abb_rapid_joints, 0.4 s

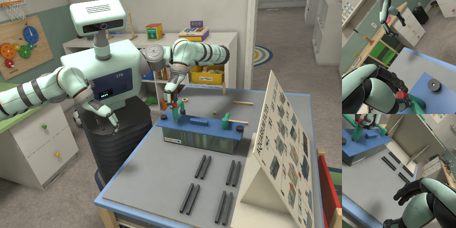R joints 98 79 -51 137 108 -90 82, 461 -130 921, -1 -1 -100, 87 50 -1, 37, tips 12 14 104, 20 64 105, 5 64 105. L joints 78 72 -30 130 118 -88 38, 463 124 916, 4 0 -100, -45 89 -2, 10, tips 14 -26 104, 20 -47 105, 4 -52 105. Torso joints 96. Base. Camera 1160 -258 1364, -75 40 -52, 52 84 -11
T_ROB_R: MoveAbsJ [97.9,79.4,-50.6,137.4,107.7,-90.3,82.2], vmax, fine, tool0;
T_ROB_R: g_MoveTo 37.1;
T_ROB_R: Set_thumb [12.3,14.3,104.1];
T_ROB_R: Set_index [20.1,64.0,105.2];
T_ROB_R: Set_middle [5.1,64.0,105.3];
T_ROB_L: MoveAbsJ [78.3,72.2,-30.3,129.8,118.3,-87.7,37.8], vmax, fine, tool0;
T_ROB_L: g_MoveTo 10.3;
T_ROB_L: Set_thumb [13.5,-26.5,104.3];
T_ROB_L: Set_index [20.2,-46.8,104.5];
T_ROB_L: Set_middle [3.6,-52.0,105.5];
Set_torso [96.0];
Set_base [0.0,0.0,0.0];

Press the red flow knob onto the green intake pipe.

T_ROB_R: MoveAbsJ [97.9,79.3,-50.7,137.3,107.7,-90.3,82.2], vmax, fine, tool0;
T_ROB_R: g_MoveTo 36.9;
T_ROB_R: Set_thumb [12.4,14.3,104.1];
T_ROB_R: Set_index [20.5,63.7,105.2];
T_ROB_R: Set_middle [4.9,64.7,105.4];
T_ROB_L: MoveAbsJ [77.3,71.5,-30.2,129.5,118.2,-87.4,35.3], vmax, fine, tool0;
T_ROB_L: g_MoveTo 0.0;
T_ROB_L: Set_thumb [13.6,-47.6,96.3];
T_ROB_L: Set_index [18.0,-38.2,101.2];
T_ROB_L: Set_middle [4.4,-38.5,98.9];
Set_base [0.0,-0.1,0.0];
